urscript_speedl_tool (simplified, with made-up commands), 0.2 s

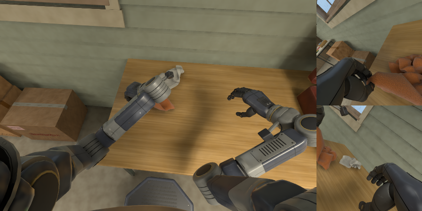R 311 502 320, -18 91 38, -38 -42 82, 54, tips 15 12 124, 21 82 126, 4 81 125, -13 82 121, -28 84 110. L -90 560 396, -6 100 7, 74 9 -67, 0, tips 17 -45 121, 22 -61 125, 4 -58 124, -12 -55 122, -27 -57 109. Base. Head 6 57. Camera 1503, 0 84 54, 100 0 0

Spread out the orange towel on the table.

right: speedl(in_tool([0.000, 0.000, 0.000, 0.00, 0.00, 0.00]), a=5)
right: rq_move(112)
right: set_thumb([0.000, 0.000, 0.000])
right: set_index([0.000, 0.000, 0.000])
right: set_middle([0.000, 0.000, 0.000])
right: set_ring([0.000, 0.000, 0.000])
right: set_little([0.000, 0.000, 0.000])
left: speedl(in_tool([0.011, -0.008, -0.131, 0.22, 0.10, 0.36]), a=5)
left: rq_move(255)
left: set_thumb([0.000, 0.000, 0.000])
left: set_index([0.000, 0.000, 0.000])
left: set_middle([0.000, 0.000, 0.000])
left: set_ring([0.000, 0.000, 0.000])
left: set_little([0.000, 0.000, 0.000])
set_base([0.000, 0.000, 0.00])
set_head([0.00, 0.00])
